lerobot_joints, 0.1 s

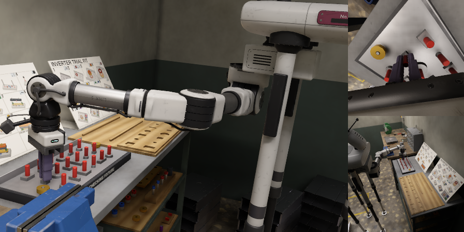R joints -91 92 87 69 89 94 133, 589 528 909, -1 0 -100, 93 -37 -1, 11. Torso joints 617. Camera -30 1107 1294, 42 -87 -25, -89 -45 9
{"j1.pos": -90.7, "j2.pos": 92.0, "j3.pos": 87.4, "j4.pos": 68.7, "j5.pos": 89.5, "j6.pos": 93.5, "j7.pos": 133.4, "grip.pos": 10, "t1.pos": 617.0}

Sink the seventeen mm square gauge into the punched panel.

{"j1.pos": -90.7, "j2.pos": 92.0, "j3.pos": 87.4, "j4.pos": 68.7, "j5.pos": 89.4, "j6.pos": 93.5, "j7.pos": 133.4, "grip.pos": 0, "t1.pos": 616.8}
